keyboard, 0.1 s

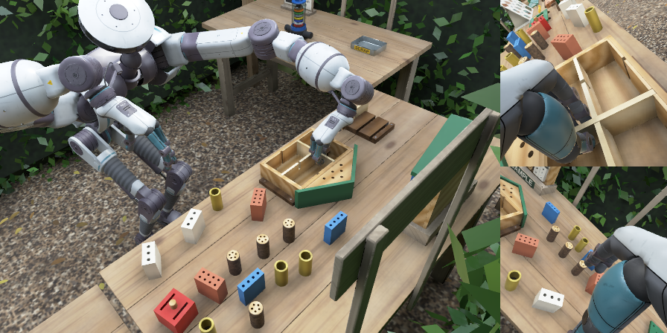R -313 633 760, 0 100 0, 87 0 -49, 119, tips 21 -14 152, 30 130 154, 6 130 155. L 182 880 989, -7 100 2, 71 3 70, 7, tips 22 -43 153, 30 -70 155, 6 -72 154. Camera 940, -5 68 73, 100 7 0

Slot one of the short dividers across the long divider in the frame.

L> r9 z4 thumb 0 -2 0
